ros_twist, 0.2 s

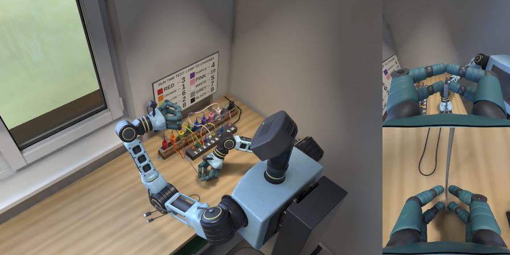R 416 -17 44, 6 59 -81, 99 -11 -1, 7, tips 19 -12 131, 19 12 131, -19 12 131, -19 -12 131. L 439 76 509, -21 -98 0, -98 21 0, 0, tips 19 6 108, 19 -7 108, -19 -10 110, -19 11 109. Base. Camera -267 610 1294, 55 -45 -70, -64 -77 -2

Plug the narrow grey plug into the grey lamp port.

right_twist: {linear: {x: 0.000, y: 0.000, z: 0.000}, angular: {x: 0.00, y: 0.00, z: 0.00}}
right_gripper: {position: 0.000}
right_thumb: {thumb_x: 0.000, thumb_y: 0.019, thumb_z: 0.000}
right_index: {index_x: 0.000, index_y: -0.013, index_z: 0.000}
right_middle: {middle_x: 0.000, middle_y: -0.012, middle_z: 0.000}
right_ring: {ring_x: 0.000, ring_y: 0.013, ring_z: 0.000}
left_twist: {linear: {x: 0.000, y: 0.000, z: 0.000}, angular: {x: 0.00, y: 0.00, z: 0.00}}
left_gripper: {position: 0.000}
left_thumb: {thumb_x: 0.000, thumb_y: 0.000, thumb_z: 0.000}
left_index: {index_x: 0.000, index_y: 0.000, index_z: 0.000}
left_middle: {middle_x: 0.000, middle_y: 0.000, middle_z: 0.000}
left_ring: {ring_x: 0.000, ring_y: 0.000, ring_z: 0.000}
cmd_vel: {linear: {x: 0.000, y: 0.000}, angular: {z: 0.00}}
